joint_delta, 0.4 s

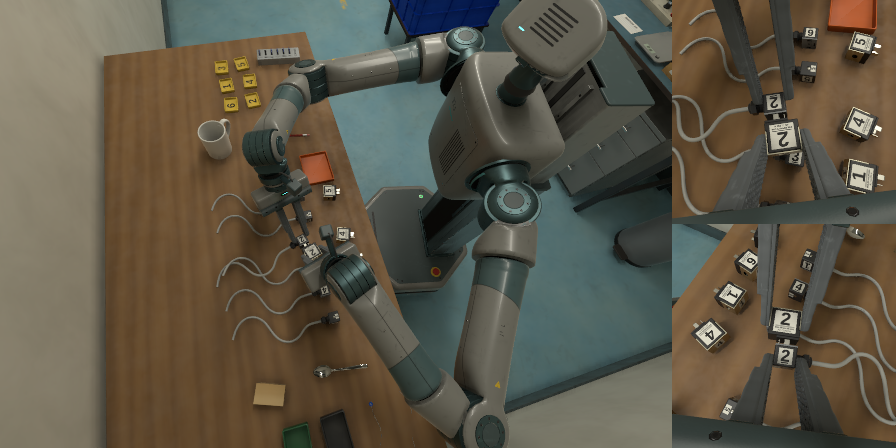R joints 80 -2 -66 80 -86 89 -38, 540 213 894, -23 42 -88, 88 48 0, 27. L joints 70 71 -58 129 -84 75 -5, 503 270 887, 24 -44 -87, -88 -48 0, 40. Torso joints 552. Camera 515 490 1650, -9 -37 -92, -100 7 7

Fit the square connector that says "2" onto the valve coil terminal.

R494495500504499491507474 L495501504499503484498460
